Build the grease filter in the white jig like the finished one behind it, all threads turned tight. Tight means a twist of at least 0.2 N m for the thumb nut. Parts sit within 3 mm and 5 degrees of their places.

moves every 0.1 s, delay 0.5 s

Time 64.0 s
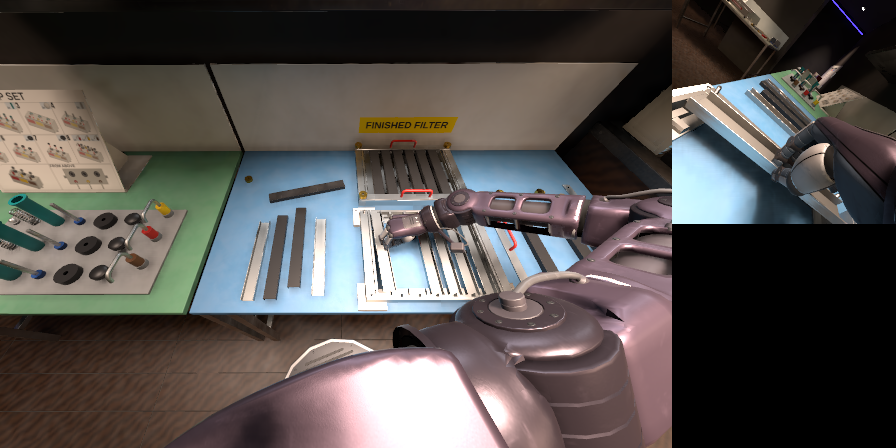C556 R534633324474597500403474499000t512536603i520544605m505544605r491535547l482535542e604559288 E480556

R498503500500501500500
R498507500
R498510500
R499510500
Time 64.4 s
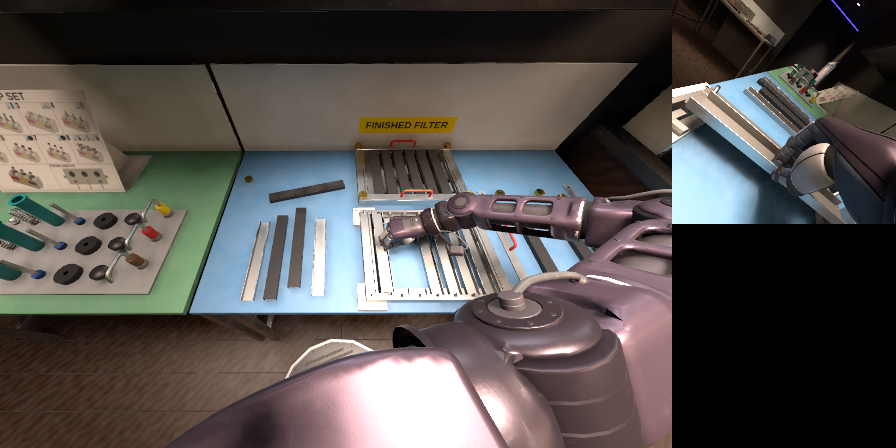C556 R534633324474597501403474501000t512536603i520544605m505544605r491536547l482535542e604558287 E480556

R499510499
R499509499
R499505499
hold
hold
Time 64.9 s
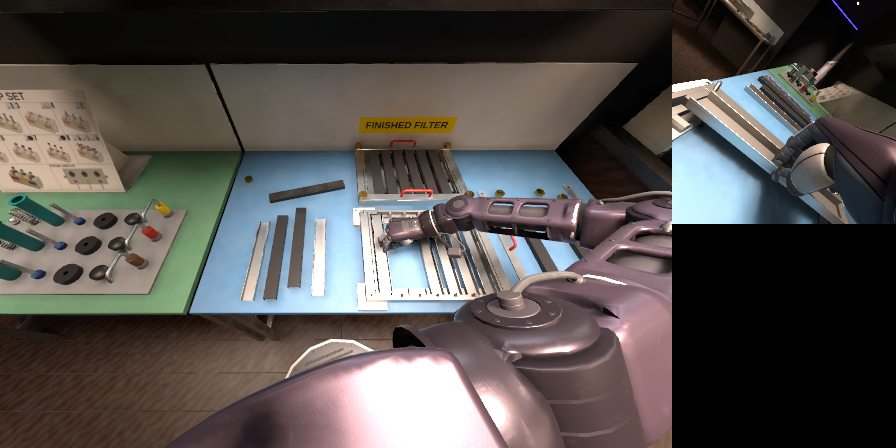C556 R533635324474597501404474502000t512536603i520544605m505544605r491536547l482535542e604560288 E480556

R499500500t505527485i496483492m498483489
Rt502510496i498494498m499494497
Rt500499500i500501500m500501500
Rt500497500i501503500m500503500
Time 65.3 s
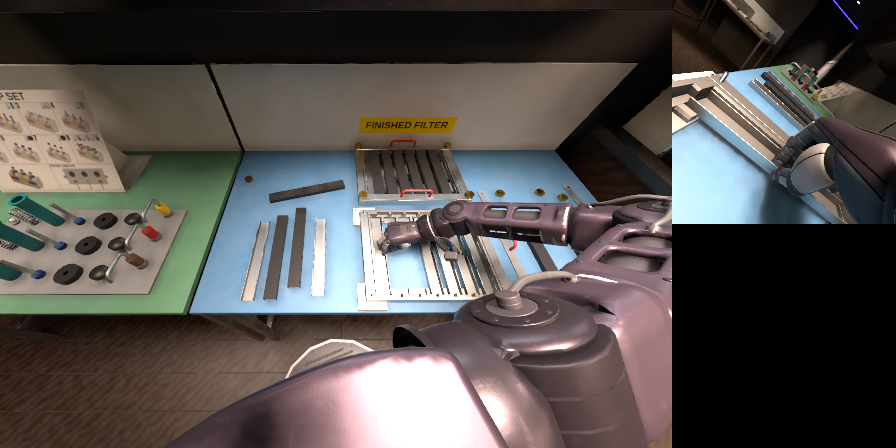C556 R533639324474597501404474502000t512536603i520544605m505544605r491536547l482535542e603562289 E480556

Rt500496500i501505500m500505500
Rt501492500i500508499m500508499r500499504l500499503
Rm500506500r500499503l501497503
Ri500504500m500503500r500498506l500499504
Rt500498501r500500503
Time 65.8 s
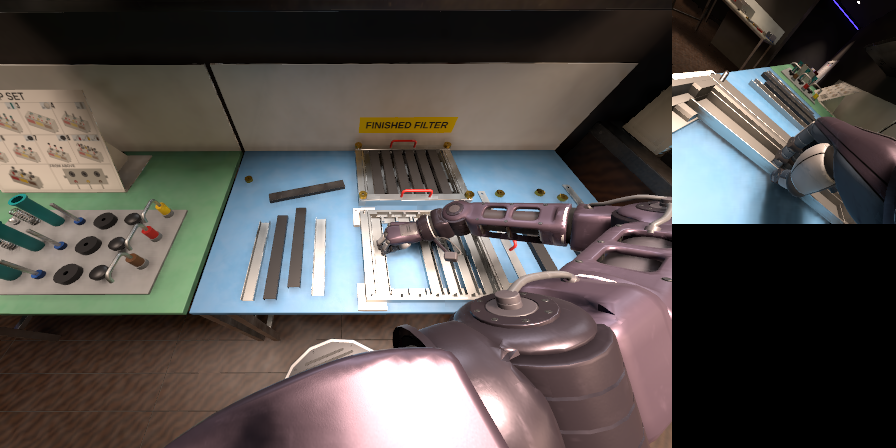C556 R533639324474597501404474502000t512534604i519545606m505546606r491536547l482535542e603562289 E480556

Rr500501503l500500501
Rr500500502l500500501
R499499500r500500502l500500501
R500498500
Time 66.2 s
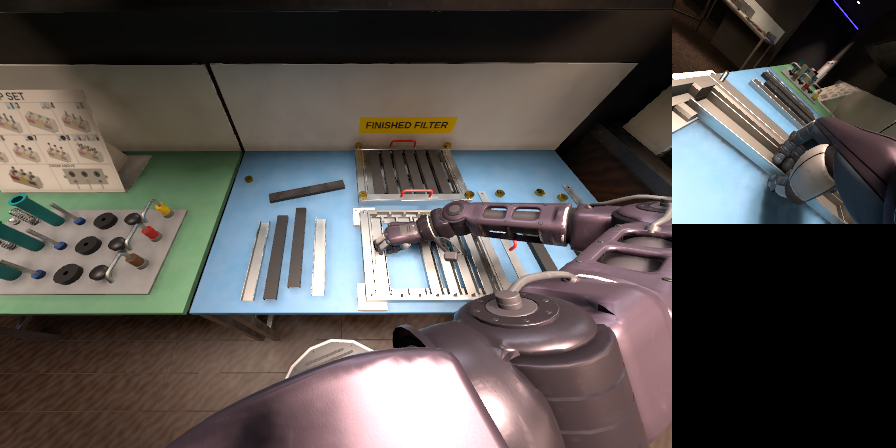C556 R533639324474597501404474502013t513527604i520552605m505553605r492535550l482533545e603562289 E480556

R501493500r500499501l500500501
R501486499l500500501
R494479499500500499500
R483477500499500497500r500500501l501499502
R463484500499499494500
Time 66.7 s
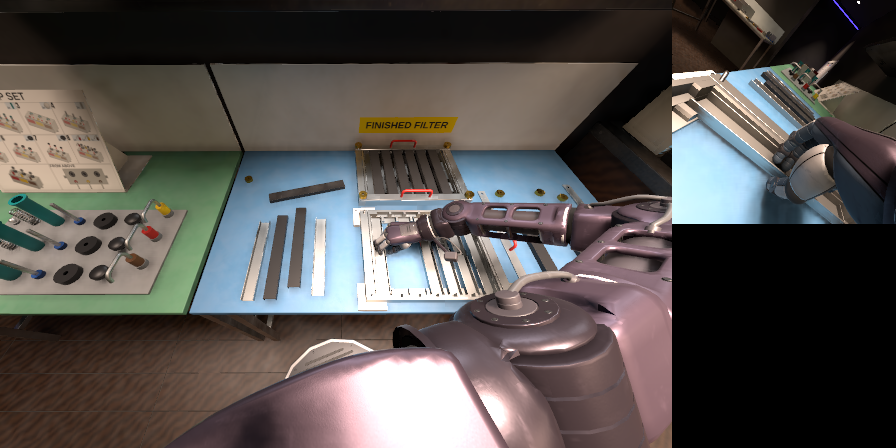C556 R533639324474597501404474502015t513526605i520553605m505553605r492535554l481534547e603562289 E480556

R447494500499498492500e482520526
R438498501500499491500e473523536
R437498501500499490500e466524540
R438499501501500490500
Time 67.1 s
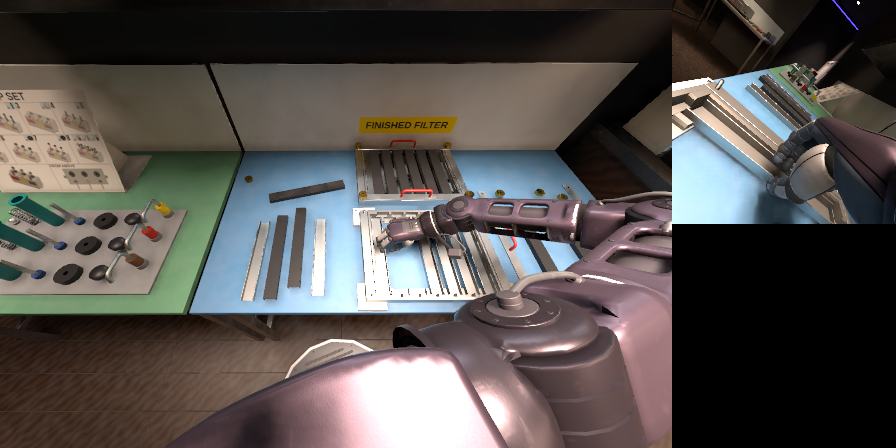C556 R533634324474597501403474502015t513526605i520553605m505553605r492534555l481534548e604559288 E480556

R440500500501500491500
R449503500500500493500
R461506500500500494500
R478505499
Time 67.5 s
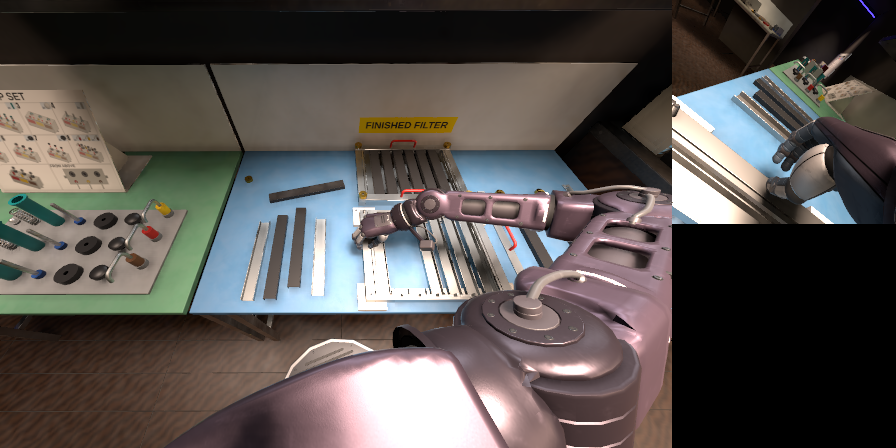C556 R515631324484599499401484500015t513526605i520553605m505553605r492534556l482533550e598565296 E480556

hold
hold
hold
hold
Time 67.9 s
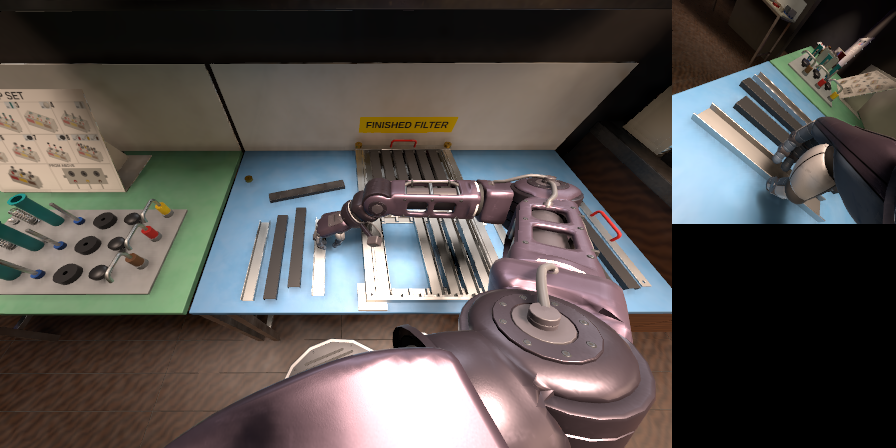C556 R492631324497600499400497499015t513526605i520553605m505553605r492534556l482533550e580575311 E480556

hold
hold
hold
hold
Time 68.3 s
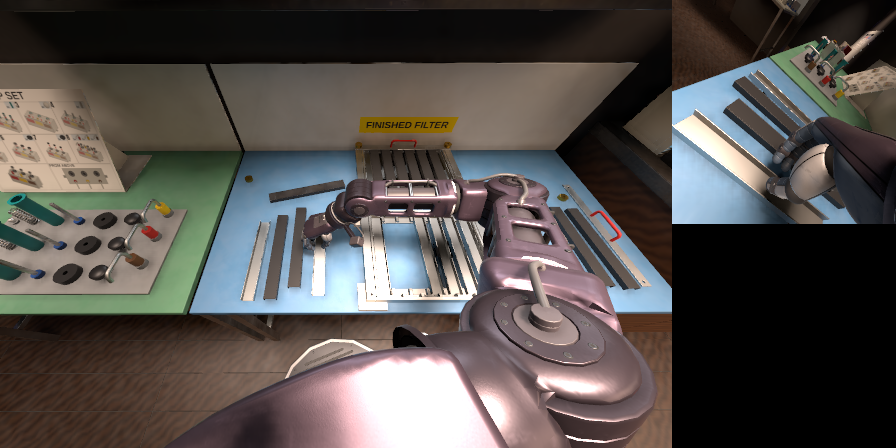C556 R487632324500600500400500499015t513526605i520553605m505553605r492534556l482533550e575577314 E480556

Rt500489500i500511500m500512500
Rt500487500i500513500m500513500
hold
hold
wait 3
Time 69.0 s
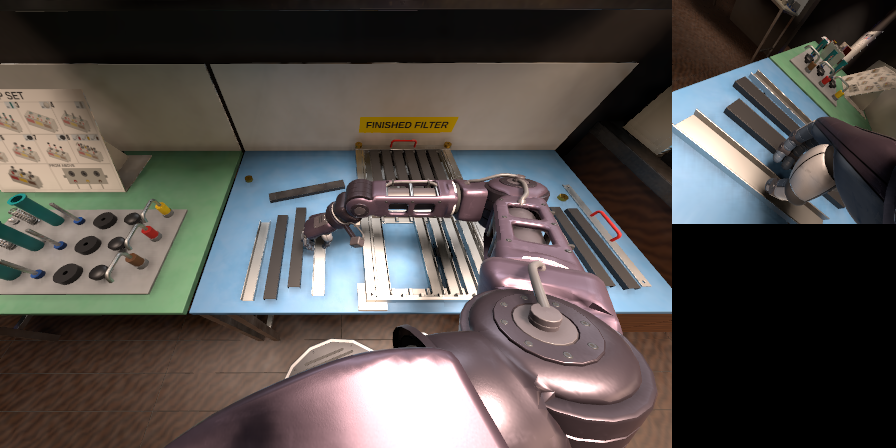C556 R487632324499600500400499499024t513521605i520558606m505558605r492534556l482533550e575577314 E480556

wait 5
R500504499
R501512499
R501518498
R500518499
R500513499501500499500
